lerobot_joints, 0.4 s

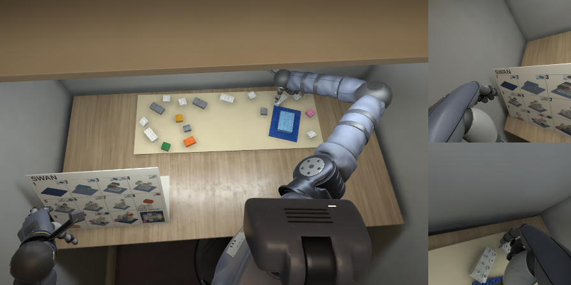R joints 43 89 -72 97 54 -75 113, 361 -620 70, -5 9 -99, -6 -99 -8, 54, tips 15 0 124, 15 94 125, 6 44 74, -10 40 66, -21 39 59. L joints 61 64 -34 119 66 -94 41, 503 313 340, 0 0 -100, -100 0 0, 96, tips 15 12 123, 21 -106 124, 4 -106 125, -13 -107 122, -28 -104 102. Torso joints 735. Camera 167 85 1098, 24 -29 -93, -74 -68 2
{"right_j1.pos": 43.0, "right_j2.pos": 89.2, "right_j3.pos": -71.6, "right_j4.pos": 97.1, "right_j5.pos": 53.5, "right_j6.pos": -75.1, "right_j7.pos": 113.5, "right_grip.pos": 57, "right_thumb_x.pos": 15.0, "right_thumb_y.pos": -0.5, "right_thumb_z.pos": 124.3, "right_index_x.pos": 15.1, "right_index_y.pos": 93.6, "right_index_z.pos": 125.3, "right_middle_x.pos": 6.2, "right_middle_y.pos": 43.9, "right_middle_z.pos": 74.2, "right_ring_x.pos": -9.6, "right_ring_y.pos": 40.3, "right_ring_z.pos": 65.7, "right_little_x.pos": -21.5, "right_little_y.pos": 39.2, "right_little_z.pos": 59.3, "left_j1.pos": 60.7, "left_j2.pos": 64.4, "left_j3.pos": -34.3, "left_j4.pos": 119.3, "left_j5.pos": 65.7, "left_j6.pos": -94.4, "left_j7.pos": 41.0, "left_grip.pos": 100, "left_thumb_x.pos": 15.0, "left_thumb_y.pos": 12.0, "left_thumb_z.pos": 123.1, "left_index_x.pos": 21.1, "left_index_y.pos": -105.6, "left_index_z.pos": 124.2, "left_middle_x.pos": 4.0, "left_middle_y.pos": -106.2, "left_middle_z.pos": 125.3, "left_ring_x.pos": -12.6, "left_ring_y.pos": -106.9, "left_ring_z.pos": 121.5, "left_little_x.pos": -28.2, "left_little_y.pos": -104.4, "left_little_z.pos": 102.2, "t1.pos": 734.8}

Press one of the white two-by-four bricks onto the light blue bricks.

{"right_j1.pos": 43.0, "right_j2.pos": 88.0, "right_j3.pos": -71.4, "right_j4.pos": 96.0, "right_j5.pos": 53.6, "right_j6.pos": -76.6, "right_j7.pos": 116.0, "right_grip.pos": 56, "right_thumb_x.pos": 15.0, "right_thumb_y.pos": 0.2, "right_thumb_z.pos": 123.9, "right_index_x.pos": 15.3, "right_index_y.pos": 93.3, "right_index_z.pos": 125.1, "right_middle_x.pos": 6.2, "right_middle_y.pos": 43.8, "right_middle_z.pos": 74.2, "right_ring_x.pos": -9.6, "right_ring_y.pos": 40.2, "right_ring_z.pos": 65.8, "right_little_x.pos": -21.3, "right_little_y.pos": 39.3, "right_little_z.pos": 59.4, "left_j1.pos": 60.7, "left_j2.pos": 64.5, "left_j3.pos": -34.3, "left_j4.pos": 119.3, "left_j5.pos": 65.7, "left_j6.pos": -94.4, "left_j7.pos": 41.0, "left_grip.pos": 100, "left_thumb_x.pos": 15.0, "left_thumb_y.pos": 12.0, "left_thumb_z.pos": 123.1, "left_index_x.pos": 21.1, "left_index_y.pos": -105.6, "left_index_z.pos": 124.2, "left_middle_x.pos": 4.0, "left_middle_y.pos": -106.2, "left_middle_z.pos": 125.3, "left_ring_x.pos": -12.6, "left_ring_y.pos": -106.9, "left_ring_z.pos": 121.5, "left_little_x.pos": -28.2, "left_little_y.pos": -104.4, "left_little_z.pos": 102.2, "t1.pos": 734.8}
